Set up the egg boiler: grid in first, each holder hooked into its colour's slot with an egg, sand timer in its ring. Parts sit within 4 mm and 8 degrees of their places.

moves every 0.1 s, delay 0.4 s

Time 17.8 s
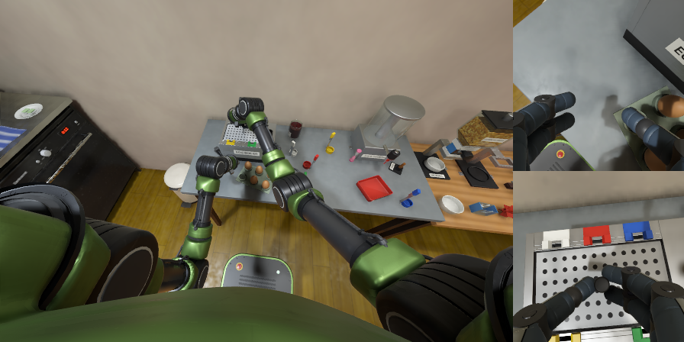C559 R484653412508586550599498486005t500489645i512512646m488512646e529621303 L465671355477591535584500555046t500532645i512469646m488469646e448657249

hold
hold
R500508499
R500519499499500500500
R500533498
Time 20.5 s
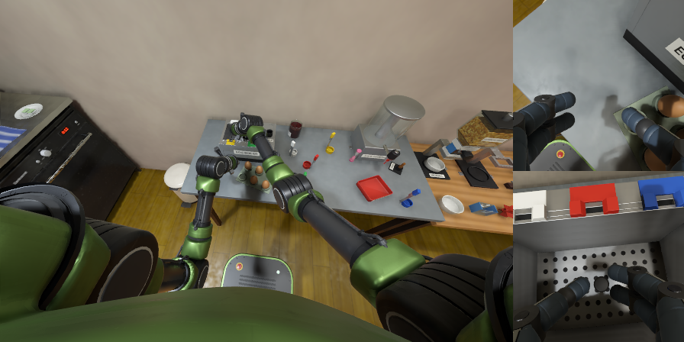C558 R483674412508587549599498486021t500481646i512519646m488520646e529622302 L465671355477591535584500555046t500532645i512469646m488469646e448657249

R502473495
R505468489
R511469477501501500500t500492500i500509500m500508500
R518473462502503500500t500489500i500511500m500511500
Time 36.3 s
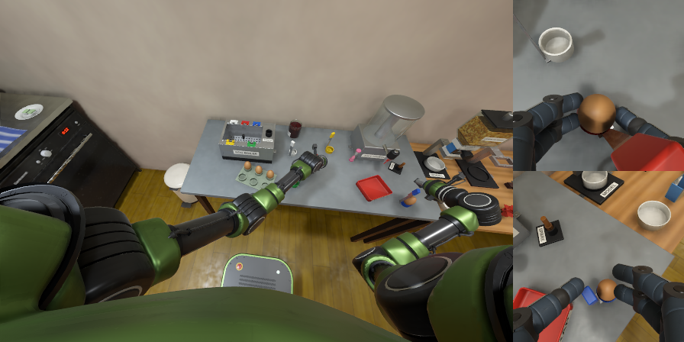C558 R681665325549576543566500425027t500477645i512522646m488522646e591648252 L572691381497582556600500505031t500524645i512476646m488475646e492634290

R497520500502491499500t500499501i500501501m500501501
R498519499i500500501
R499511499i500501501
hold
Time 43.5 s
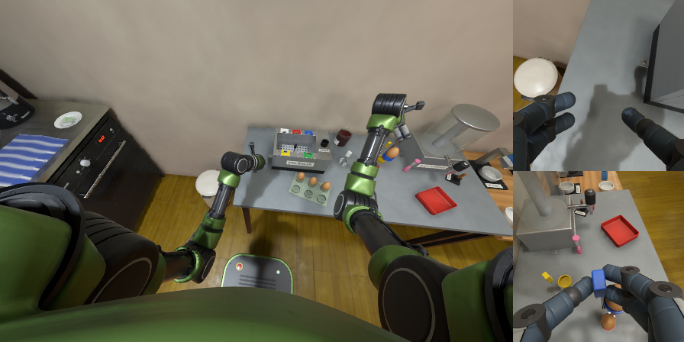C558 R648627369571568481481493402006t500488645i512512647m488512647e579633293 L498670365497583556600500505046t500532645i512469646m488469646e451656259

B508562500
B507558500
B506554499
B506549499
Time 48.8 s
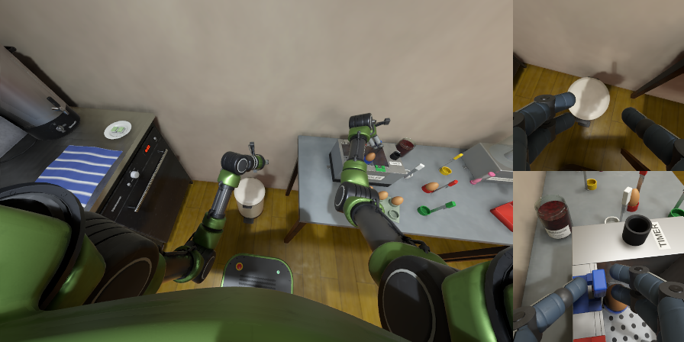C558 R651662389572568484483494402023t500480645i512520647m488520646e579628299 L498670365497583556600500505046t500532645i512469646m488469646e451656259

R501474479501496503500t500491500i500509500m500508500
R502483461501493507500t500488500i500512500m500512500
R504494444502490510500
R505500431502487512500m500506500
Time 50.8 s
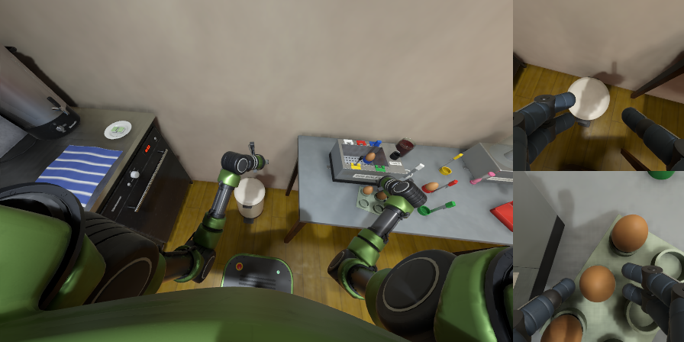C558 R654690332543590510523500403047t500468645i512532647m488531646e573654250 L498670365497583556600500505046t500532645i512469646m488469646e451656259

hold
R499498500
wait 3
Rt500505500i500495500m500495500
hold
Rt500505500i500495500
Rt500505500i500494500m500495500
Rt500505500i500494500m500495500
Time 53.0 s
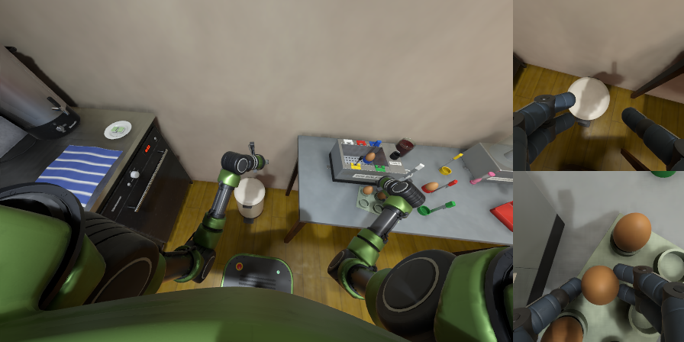C558 R654690332543590510523500403031t500476645i512523647m488525647e573654250 L498670365497583556600500505046t500532645i512469646m488469646e451656259

R539481487500505500500
R553490482500507500500
R564498478500508500500
R566505477500508500500
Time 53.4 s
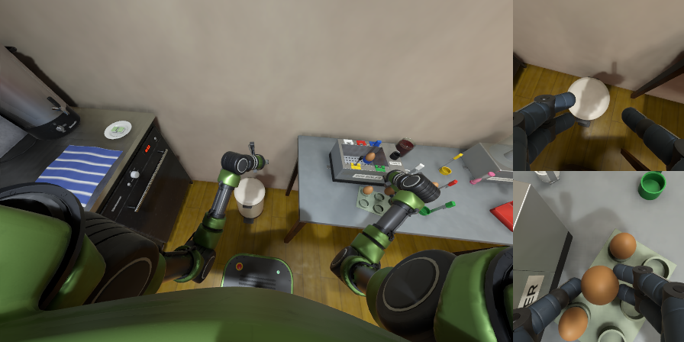C558 R656676332543590510522500403030t500476645i512523647m488524647e576653253 L498670365497583556600500505046t500532645i512469646m488469646e451656259

R561511478500508500500
R550514482500507500500
R536513486500505499500
R522509491
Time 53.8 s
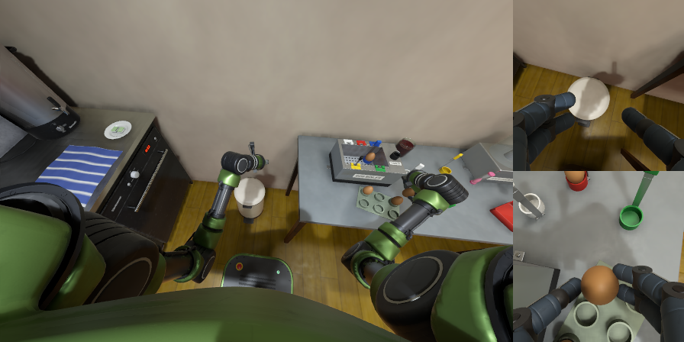C558 R673672326543590506515500401030t500476645i512522647m488524647e586650256 L498670365497583556600500505046t500532645i512469646m488469646e451656259

hold
hold
hold
hold
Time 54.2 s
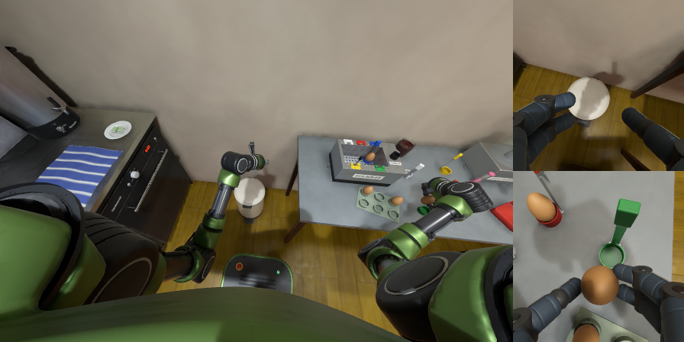C558 R692677319543590503506500400030t500476645i512522647m488524647e596645258 L498670365497583556600500505046t500532645i512469646m488469646e451656259

R505504497
R510511494
R515516491500501500500
R515518490
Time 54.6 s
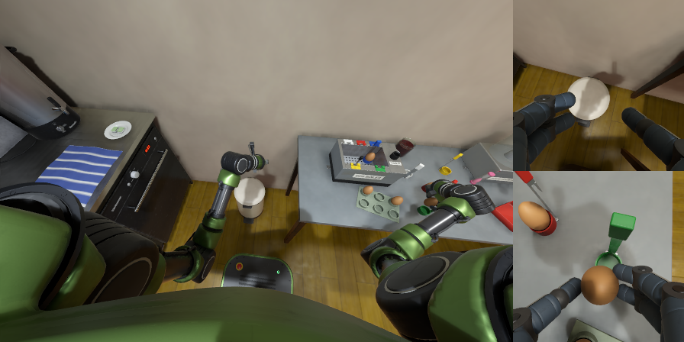C558 R695678318544590502506500400030t500476645i512522647m488524647e597644258 L498670365497583556600500505046t500532645i512469646m488469646e451656259

R510519493
R504520496
R500517498
R499513499
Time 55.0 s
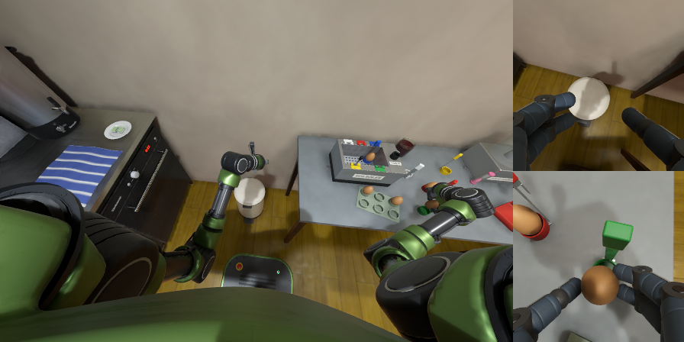C558 R699682316544590502505500400030t500476645i512522647m488524647e599643258 L498670365497583556600500505046t500532645i512469646m488469646e451656259

R499508499
R499505499
R499502499
hold
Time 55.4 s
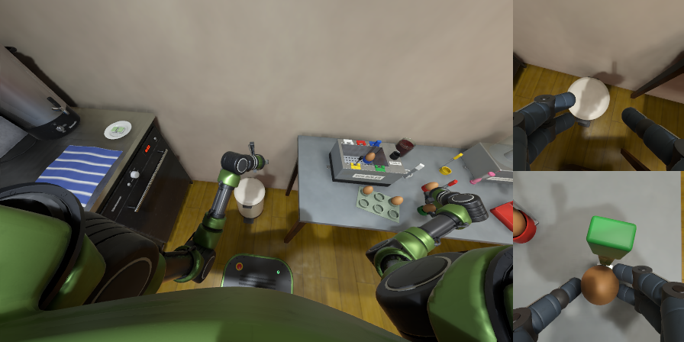C558 R701689315544590502505500400030t500476645i512522647m488524647e600643257 L498670365497583556600500505046t500532645i512469646m488469646e451656259

hold
Rt500507498i500493498m500493498
R499499500t500502499i500498499m500498499
Rt500499500i500501500m500501500
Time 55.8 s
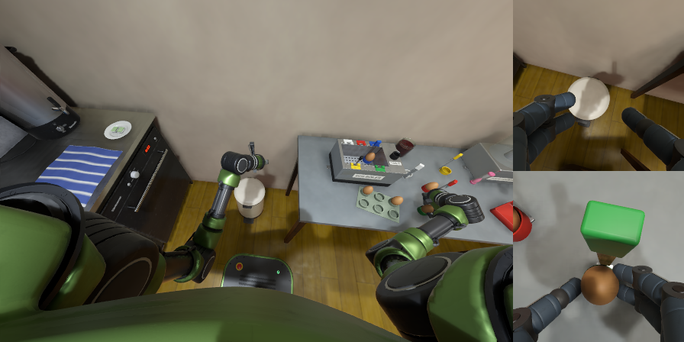C558 R701692315544590502505500400030t500476645i512522647m488524647e600643257 L498670365497583556600500505046t500532645i512469646m488469646e451656259

Rt500498500i500502500m500502500
Rt500497500i500503500m500503500
Rt500496500i500504500m500504500
R499499499t500494500i500508500m500506500
hold
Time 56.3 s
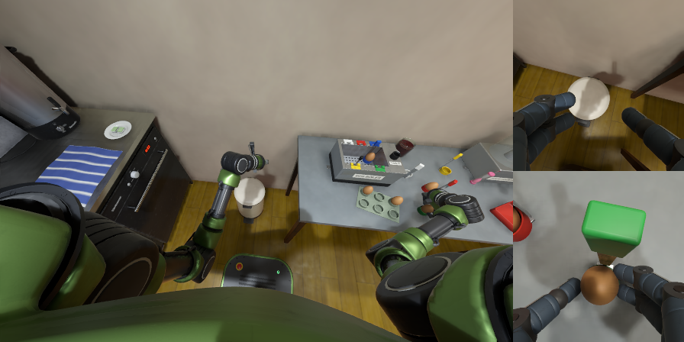C558 R701692315544590502505500400033t500475645i512523647m488525647e600643257 L498670365497583556600500505046t500532645i512469646m488469646e451656259

Ri500504500m500503500
Rm500501500
R499497499
R499489499
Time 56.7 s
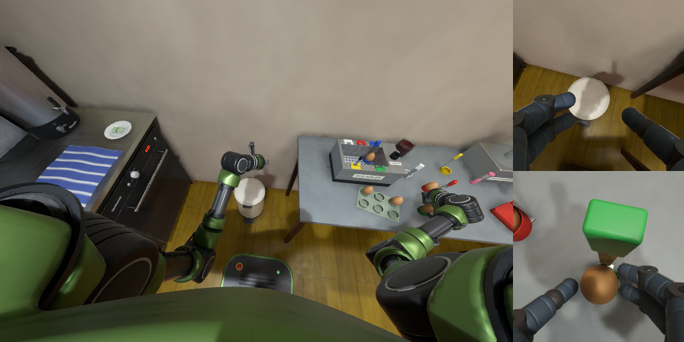C558 R701692315544590502505500400043t500470645i512529647m488530647e600643257 L498670365497583556600500505046t500532645i512469646m488469646e451656259

R499480498t500503501i500495500m500496500
R499476495501496499500t500511501i500488500m500488500
R499477489501491497500t500503500i500499500m500499500
R500480480501483495500t500505499i500496499m500496499
R501482472502475492500t500504500i500496500m500497500
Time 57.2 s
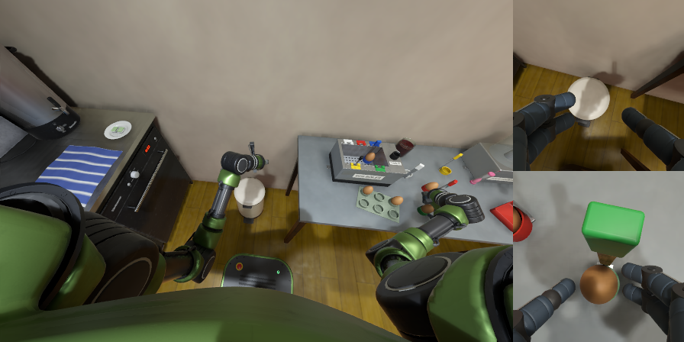C558 R701691315544590502505500400047t500468645i512531647m488532647e600643257 L498670365497583556600500505046t500532645i512469646m488469646e451656259

R503482470503468491500t500505499i500495499m500496499
R504481474504465490500t500509498i500493499m500493499
R505480482505464491500t500502500i500497500m500498500
R506481489506464491500t500502500i500498500m500499500
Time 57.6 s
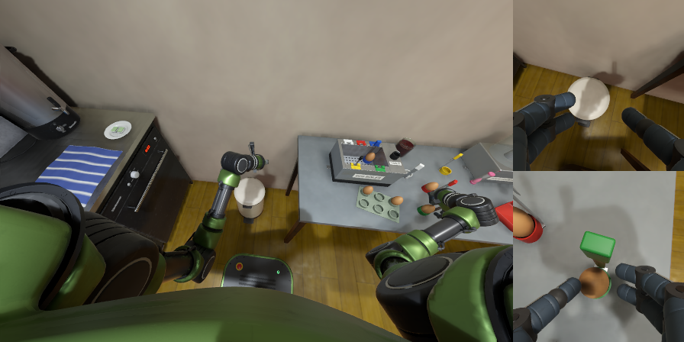C558 R701683312546589507515500401035t500473645i512526647m488526647e600644255 L498670365497583556600500505046t500532645i512469646m488469646e451656259

R508481498507463492500t500506498i500495498m500495499
R509481505508463493500t500501500i500499500m500499500
R510481513509464494500t500498501i500501501m500499501
R510483518509467495500
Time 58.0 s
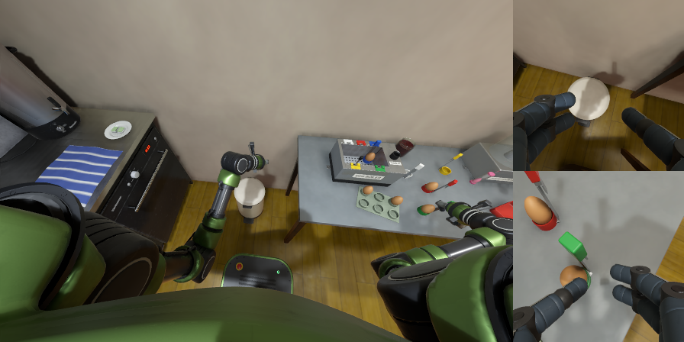C558 R702677304548582531553500415022t500481644i512519646m488521646e603644248 L498670365497583556600500505046t500532645i512469646m488469646e451656259

R508490518507474497500m500501501
R505499515505482498500
R501510508503490499500
R499517503501495499500
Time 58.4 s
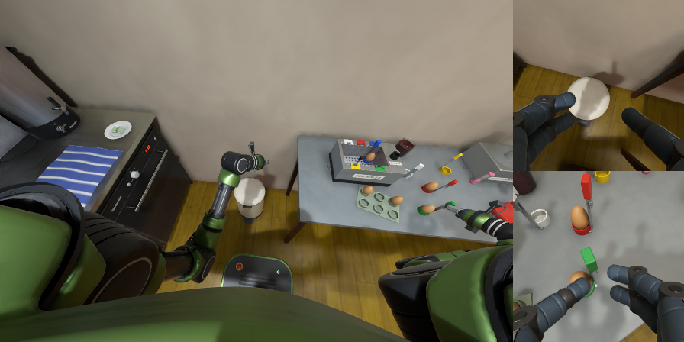C558 R705670305535574557585500447019t500482644i512518646m488519646e616634247 L498670365497583556600500505046t500532645i512469646m488469646e451656259

R498514500
R499507499
hold
hold
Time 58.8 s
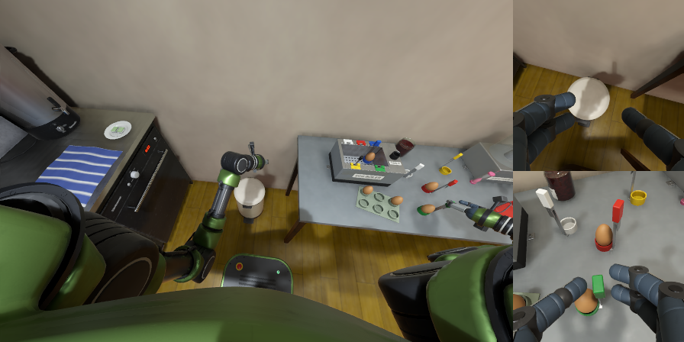C558 R707670311521568570596501471023t500480645i512519647m488520647e628621250 L498670365497583556600500505046t500532645i512469646m488469646e451656259

hold
Rt500504500i500495500m500495500
Rt500505500
Ri500494500m500495500
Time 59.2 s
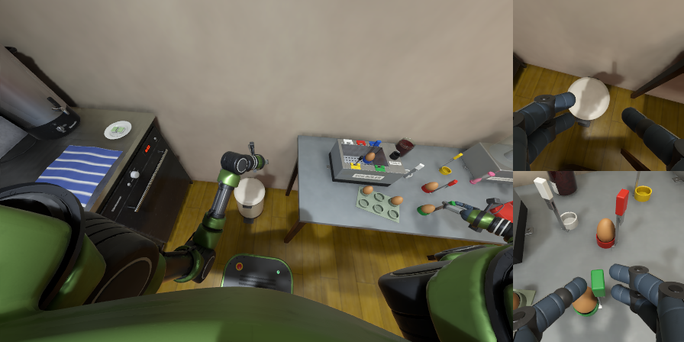C558 R708674312520568570596500473023t500480645i512519647m488520647e630619250 L498670365497583556600500505046t500532645i512469646m488469646e451656259

Rt500505500i500494500m500494500
Rt500505500i500494500m500495500
Rt500505500i500494500m500494500
Rt500501499i500498499m500499499
Rt500506497i500495497m500495497
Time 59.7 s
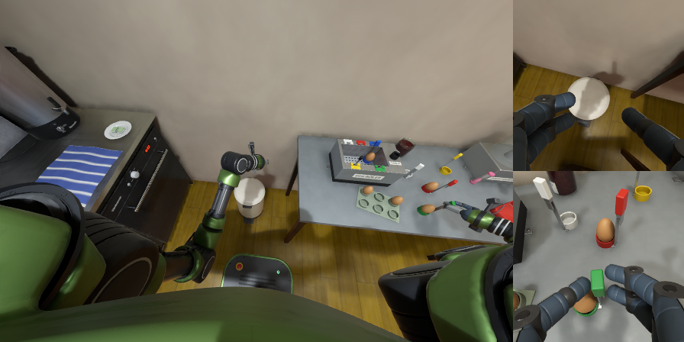C558 R708674312520568570596500472013t500484645i512514647m488515647e630619250 L498670365497583556600500505046t500532645i512469646m488469646e451656259

Rt500511495i500491496m500491496
Rt500514494i500489495m500489496
R498497499
R498489499
R498478500500501500500
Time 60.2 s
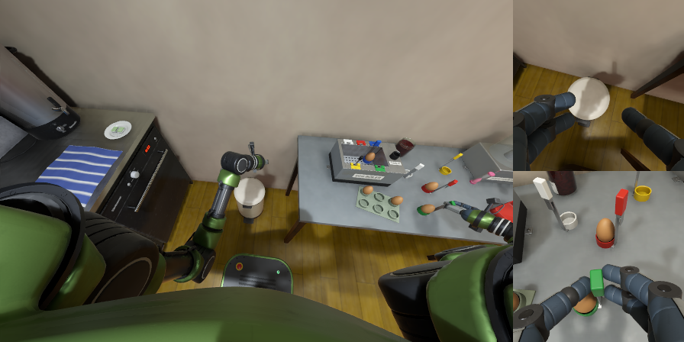C558 R708673312520568570596500472009t500486646i512512647m488512647e630619250 L498670365497583556600500505046t500532645i512469646m488469646e451656259

R493466504500504500500
R486459509500508500500
R477456516500513500500
R468456522501518500500
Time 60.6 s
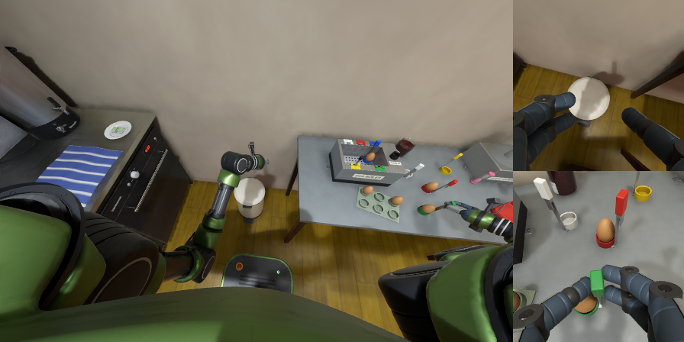C558 R707673312520568570596500472007t500487645i512511646m488511647e630620250 L498670365497583556600500505046t500532645i512469646m488469646e451656259

R460455528501523500500
R453453532501527500500
R448454537501531500500
R444457540501533500500
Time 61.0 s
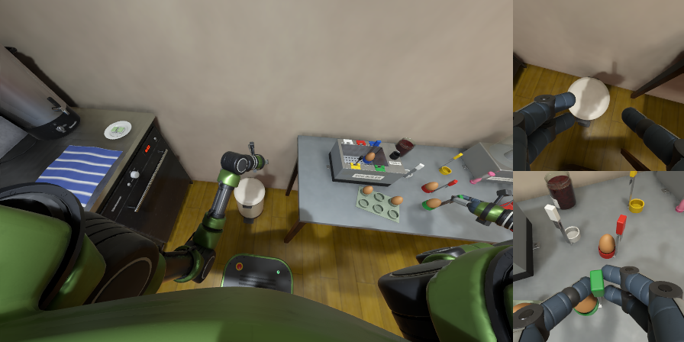C558 R704660315526569568593500464007t500487645i512511646m488511647e622628251 L498670365497583556600500505046t500532645i512469646m488469646e451656259

R442463542502534500500
R442470542502535500500
R445479540502533500500
R448485538502532500500
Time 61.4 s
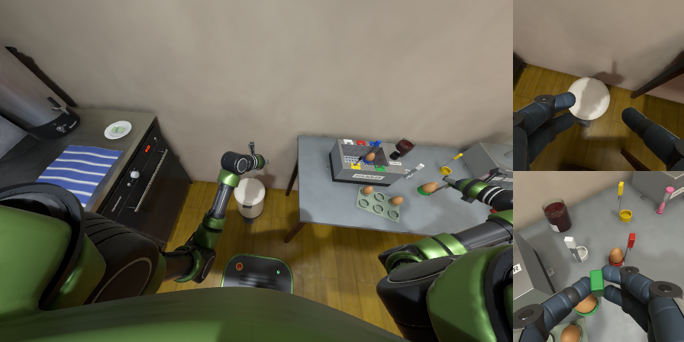C558 R690645326546569556577500436007t500487645i512511646m488511647e604641254 L498670365497583556600500505046t500532645i512469646m488469646e451656259

R451492536501530500500
R453496535501529499500
R456500533501528499500
R459503530501526499500
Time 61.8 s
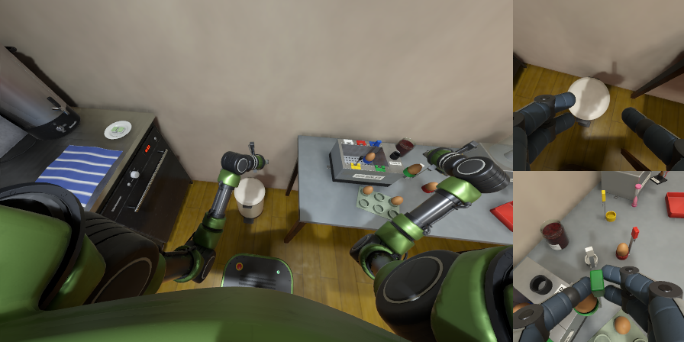C558 R671634340565569532544500410007t500487645i512511646m488511647e589647262 L498670365497583556600500505046t500532645i512469646m488469646e451656259

R467504524501521500500
R476503517500515499500
R487502508
R494500503500503500500
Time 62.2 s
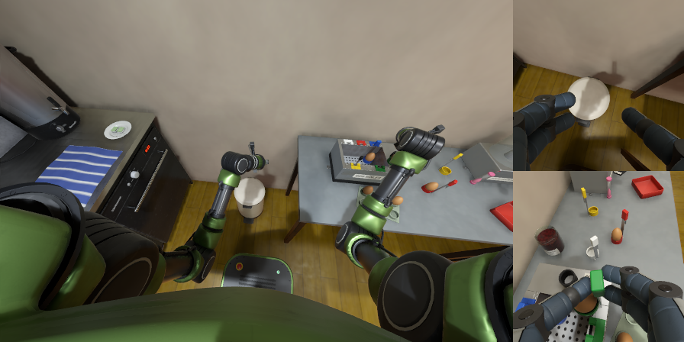C558 R654633353572569508509501400007t500487645i512511646m488511647e579646272 L498670365497583556600500505046t500532645i512469646m488469646e451656259

hold
hold
hold
hold
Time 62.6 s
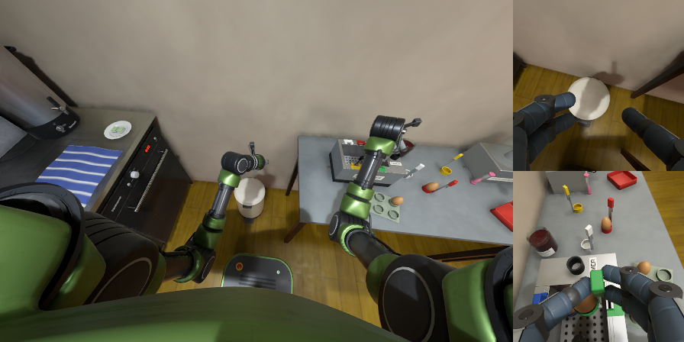C559 R645634360573568492489501401007t500487645i512511646m488511647e575643279 L498670365497583556600500505046t500532645i512469646m488469646e451656259

hold
R500499498
hold
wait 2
R499506499501502500500
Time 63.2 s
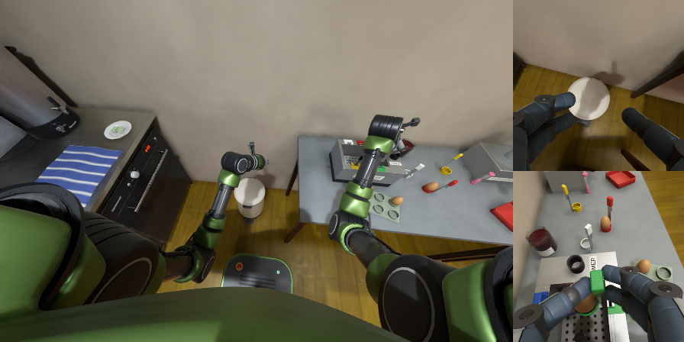C558 R645635360573568492488501401007t500487645i512511646m488511647e575643280 L498670365497583556600500505046t500532645i512469646m488469646e451656259

R499514500501503501500
R499524500500503501500
R499529499
R499533496
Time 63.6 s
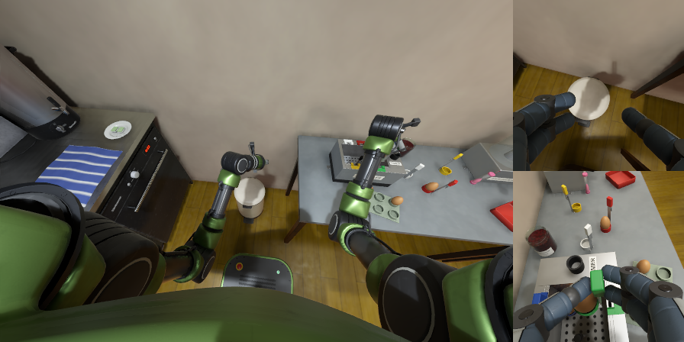C558 R645635360573568492488501401007t500487645i512511646m488511647e575643280 L498670365497583556600500505046t500532645i512469646m488469646e451656259

R498534493
R498532492
R498528494
R499523497
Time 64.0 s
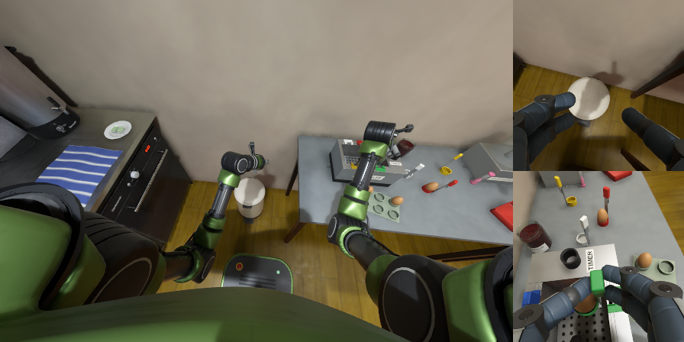C558 R645644360571569490485501401007t500487645i512511646m488511647e574645278 L498670365497583556600500505046t500532645i512469646m488469646e451656259

R499519499
R499516500
R499514500
R499509499
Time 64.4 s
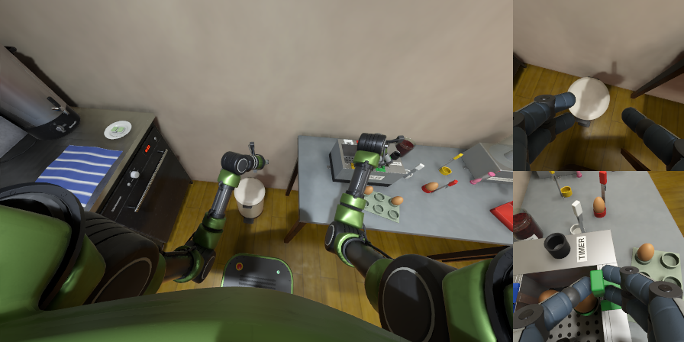C558 R644655358572569490485501401007t500487645i512511646m488511647e572648272 L498670365497583556600500505046t500532645i512469646m488469646e451656259

hold
hold
R500500499
Rt500510496i500492497m500492496
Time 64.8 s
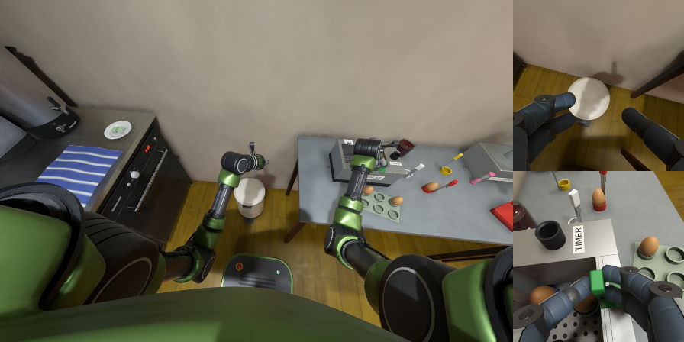C558 R644661358572569490485501401007t500487645i512511646m488511647e571649270 L498670365497583556600500505046t500532645i512469646m488469646e451656259

R501500499t500503499i500497499m500497499
Rt500499500i500501500m500501500
Rt500498500i500502500m500502500
Rt500497500i500504500m500503500
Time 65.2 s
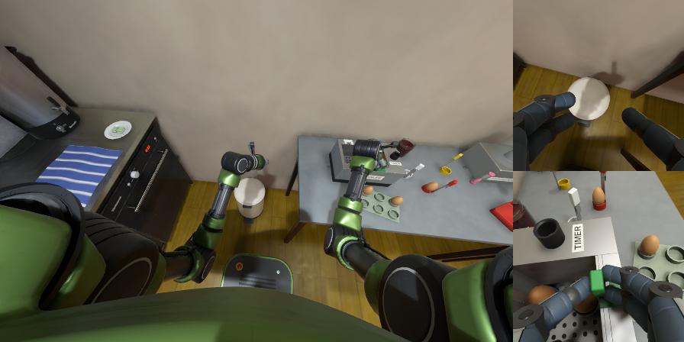C558 R645662358572569490485501401007t500487645i512511646m488511647e571649270 L498670365497583556600500505046t500532645i512469646m488469646e451656259

Rt500496500i500504500m500504500
Rt500493500i500507500m500507500
Rt500496500m500505500
hold
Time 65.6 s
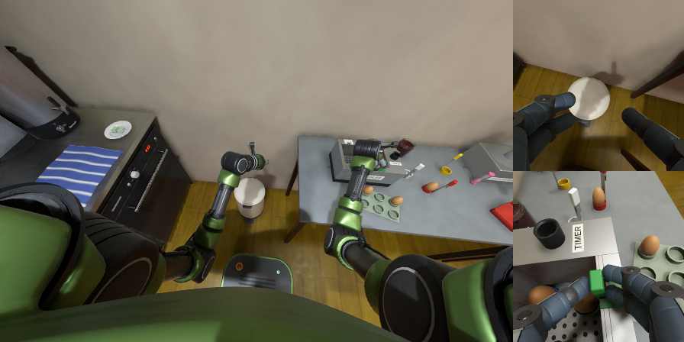C558 R645662358572569490485501401011t500485645i512513647m488513647e571649270 L498670365497583556600500505046t500532645i512469646m488469646e451656259

hold
R499497499
R499489499
R499480498501499500500
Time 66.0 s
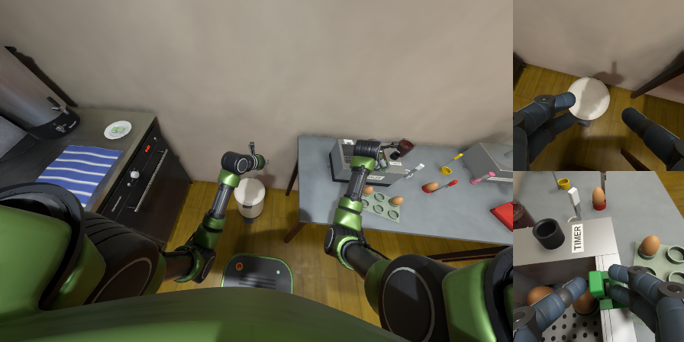C558 R645662358572569490485501401022t500479645i512519647m488519647e571649270 L498670365497583556600500505046t500532645i512469646m488469646e451656259

R498473495501495502500
R497471490500489504500t500495500i500504500m500505500
R496478484500482507500t500488500i500512500m500512500
R496488478499476509500
R495496475498472511500
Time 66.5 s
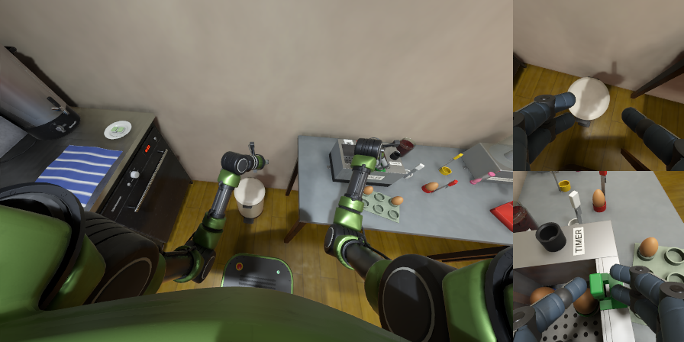C558 R645659358572569490485502401023t500479645i512520647m488519647e571648270 L498670365497583556600500505046t500532645i512469646m488469646e451656259

R494499475498470512500
R493503475497469512500
R493511475495468512500
R494526475494468511500
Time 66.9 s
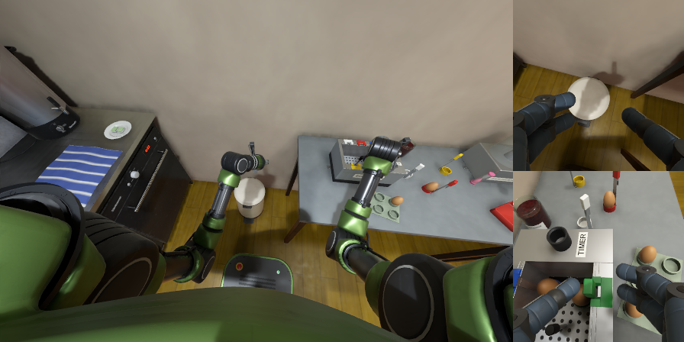C558 R644651354567574504504501400040t500470645i512528647m488528647e572650266 L498670365497583556600500505046t500532645i512469646m488469646e451656259

R495542477494470510500
R496557482495477507500
R497565488496485505500
R497564494
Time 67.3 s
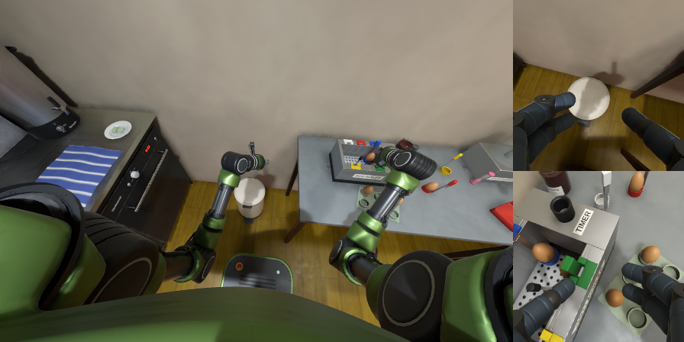C558 R641653346550583523541500409047t500468645i512532647m488531647e575652259 L498670365497583556600500505046t500532645i512469646m488469646e451656259

R498557497499497501500
R498544498
R499532498
R499517499
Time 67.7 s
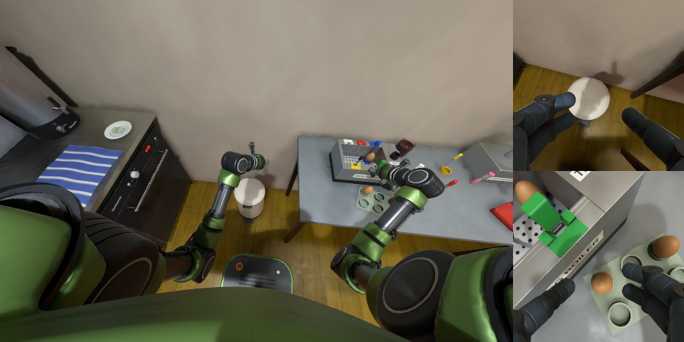C558 R639672339534589530566500425047t500467645i512532647m488531647e575653253 L498670365497583556600500505046t500532645i512469646m488469646e451656259

R499507499
hold
hold
hold
